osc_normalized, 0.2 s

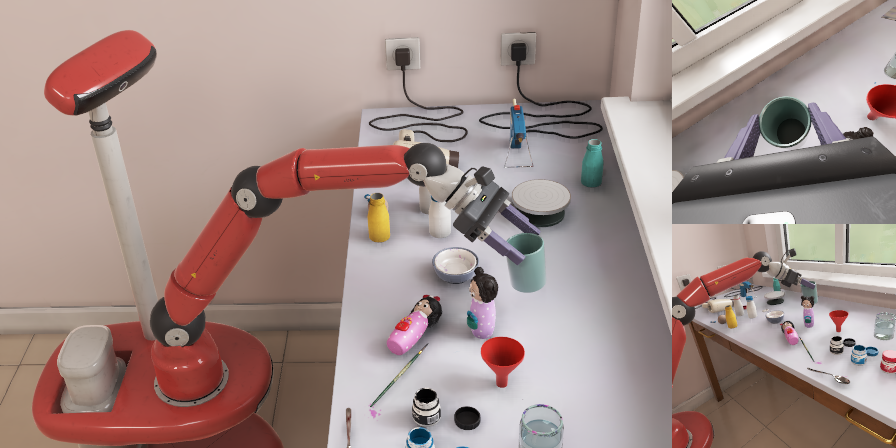R 765 -141 916, 76 -34 -55, -43 -90 -3, 66. Camera 617 -1492 1942, -11 81 -58, 99 7 -8

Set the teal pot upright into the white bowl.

[-0.197, 0.184, 0.130, -0.008, -0.021, 0.028, -0.09]
